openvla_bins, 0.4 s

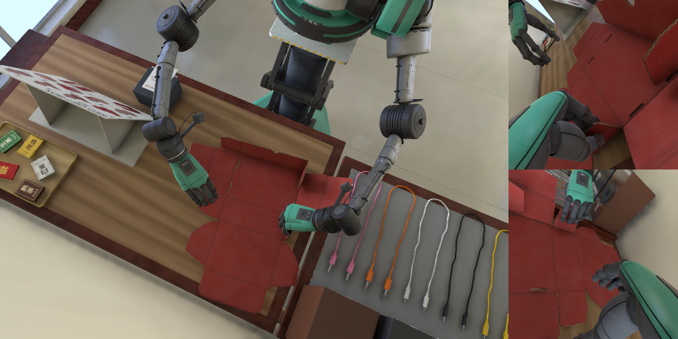R -149 45 905, 5 41 91, 63 70 -35, 86, tips 15 -4 124, 21 98 126, 4 97 125, -12 97 122, -28 96 106. L 114 161 930, -10 47 87, 91 39 -10, 0, tips 17 -40 124, 23 -53 126, 4 -52 125, -12 -50 121, -28 -49 109. Base. Camera 975, 3 -33 -94

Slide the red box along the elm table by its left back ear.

128 128 128 128 128 128 229 128 128 128 128 128 128 128 128 128 128 128 128 128 128 128 131 124 129 127 137 150 0 128 128 128 128 128 128 128 128 128 128 128 128 128 128 128 128 128 128
